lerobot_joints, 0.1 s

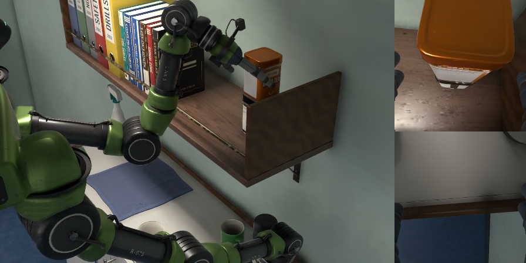R joints 0 39 37 0 -116 0, 601 -222 944, 0 0 -100, 100 0 0, 126, tips 0 -75 146, 12 74 147, -12 74 147. L joints -24 66 101 -155 110 -61, 674 -50 1601, 69 -3 -73, 0 -100 3, 126, tips 0 75 146, 12 -73 147, -12 -72 147. Torso joints 816. Camera -108 -958 2173, 48 70 -53, 82 -57 -2
{"right_j1.pos": 0.0, "right_j2.pos": 38.8, "right_j3.pos": 37.2, "right_j4.pos": 0.0, "right_j5.pos": -115.9, "right_j6.pos": 0.0, "right_grip.pos": 100, "right_thumb_x.pos": 0.0, "right_thumb_y.pos": -74.8, "right_thumb_z.pos": 145.6, "right_index_x.pos": 11.5, "right_index_y.pos": 73.6, "right_index_z.pos": 146.7, "right_middle_x.pos": -11.5, "right_middle_y.pos": 73.6, "right_middle_z.pos": 146.7, "left_j1.pos": -23.9, "left_j2.pos": 65.8, "left_j3.pos": 100.7, "left_j4.pos": -155.2, "left_j5.pos": 110.0, "left_j6.pos": -61.1, "left_grip.pos": 100, "left_thumb_x.pos": 0.0, "left_thumb_y.pos": 74.6, "left_thumb_z.pos": 145.6, "left_index_x.pos": 11.5, "left_index_y.pos": -73.1, "left_index_z.pos": 146.6, "left_middle_x.pos": -11.5, "left_middle_y.pos": -71.9, "left_middle_z.pos": 146.7, "t1.pos": 815.9}

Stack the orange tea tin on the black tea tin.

{"right_j1.pos": 0.0, "right_j2.pos": 38.8, "right_j3.pos": 37.2, "right_j4.pos": 0.0, "right_j5.pos": -115.9, "right_j6.pos": 0.1, "right_grip.pos": 100, "right_thumb_x.pos": 0.0, "right_thumb_y.pos": -74.8, "right_thumb_z.pos": 145.6, "right_index_x.pos": 11.5, "right_index_y.pos": 73.6, "right_index_z.pos": 146.8, "right_middle_x.pos": -11.5, "right_middle_y.pos": 73.6, "right_middle_z.pos": 146.8, "left_j1.pos": -21.9, "left_j2.pos": 58.1, "left_j3.pos": 118.2, "left_j4.pos": -148.7, "left_j5.pos": 110.3, "left_j6.pos": -61.6, "left_grip.pos": 100, "left_thumb_x.pos": 0.0, "left_thumb_y.pos": 75.5, "left_thumb_z.pos": 145.6, "left_index_x.pos": 11.5, "left_index_y.pos": -73.7, "left_index_z.pos": 146.7, "left_middle_x.pos": -11.5, "left_middle_y.pos": -74.0, "left_middle_z.pos": 146.5, "t1.pos": 815.9}
